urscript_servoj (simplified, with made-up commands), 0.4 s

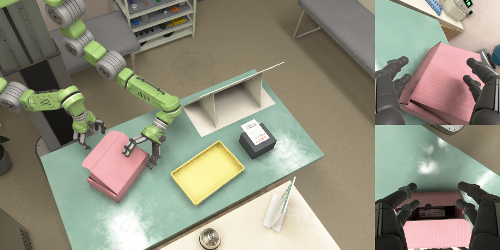R joints -39 -11 64 67 57 -147 -17, 428 77 974, 12 6 -99, -42 91 0, 73, tips 18 -44 147, 18 45 147, -18 45 146, -18 -45 147. L joints 25 6 59 22 100 -109 80, 614 194 969, 36 -83 -43, -48 -56 68, 104, tips 19 60 147, 18 -60 147, -18 -60 146, -18 60 146. Torso joints 754. Base. Camera 1248 -12 2266, -44 30 -85, 53 85 3
right: servoj([-0.6867, -0.1941, 1.1206, 1.1685, 0.9976, -2.5595, -0.2975])
right: rq_move(108)
right: set_thumb([0.018, -0.044, 0.147])
right: set_index([0.018, 0.045, 0.147])
right: set_middle([-0.018, 0.045, 0.146])
right: set_ring([-0.018, -0.045, 0.147])
left: servoj([0.4308, 0.1054, 1.0275, 0.3756, 1.7399, -1.9055, 1.3922])
left: rq_move(44)
left: set_thumb([0.019, 0.060, 0.147])
left: set_index([0.018, -0.060, 0.147])
left: set_middle([-0.018, -0.060, 0.146])
left: set_ring([-0.018, 0.060, 0.146])
set_torso([0.754])
set_base([0.000, 0.000, 0.0000])

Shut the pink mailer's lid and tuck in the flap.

right: servoj([-0.6651, -0.1200, 1.1062, 1.0844, 1.0228, -2.5785, -0.3191])
right: rq_move(107)
right: set_index([0.018, 0.044, 0.147])
left: servoj([0.3954, 0.0201, 1.0702, 0.4254, 1.7120, -1.8394, 1.3888])
left: rq_move(45)
left: set_thumb([0.019, 0.060, 0.146])
left: set_index([0.018, -0.060, 0.146])
left: set_middle([-0.018, -0.061, 0.146])
left: set_ring([-0.018, 0.060, 0.147])
set_base([0.000, 0.000, -0.0001])
